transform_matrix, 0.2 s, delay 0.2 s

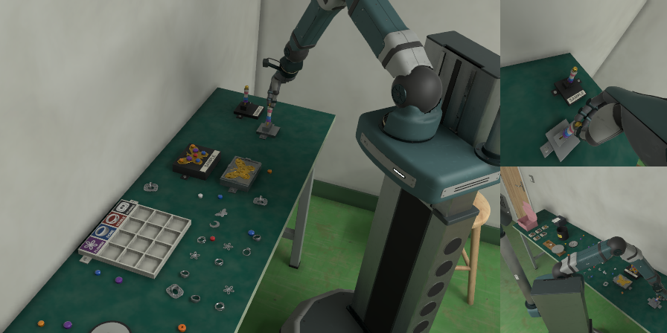R 98 -589 103, 31 18 -93, -40 -86 -30, 3, tips 12 37 123, 24 57 125, 6 53 124. Base. Camera 965 846 1083, -39 -70 -60, -89 45 6
matrix: 0.863 -0.401 0.308 0.098 -0.468 -0.865 0.183 -0.589 0.193 -0.302 -0.934 0.103; gripper: 0.003; thumb: 0.012 0.037 0.123; index: 0.024 0.057 0.125; middle: 0.006 0.053 0.124
base: 0.000 0.000 0.000

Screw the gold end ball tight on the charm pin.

matrix: 0.870 -0.382 0.310 0.108 -0.395 -0.918 -0.022 -0.577 0.293 -0.103 -0.950 0.104; gripper: 0.000; thumb: 0.018 0.055 0.117; index: 0.021 0.046 0.121; middle: 0.006 0.047 0.121
